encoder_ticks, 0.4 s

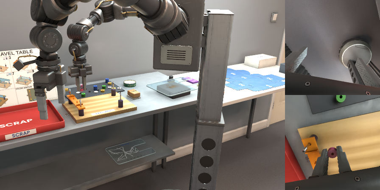R joints 91 7 -113 85 -68 3 37, 531 -77 949, 0 0 -100, -75 -66 0, 20. L joints -31 120 17 119 -62 14 134, 396 494 1102, 0 0 -100, 0 -100 0, 110. Torso joints 844. Base. Camera 7 1233 1453, 14 -92 -36, -99 -16 2
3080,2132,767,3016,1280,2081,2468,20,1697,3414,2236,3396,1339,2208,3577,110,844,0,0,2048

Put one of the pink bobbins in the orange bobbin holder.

3075,2044,773,2904,1270,2115,2451,14,1697,3412,2235,3394,1339,2209,3574,110,844,0,0,2048
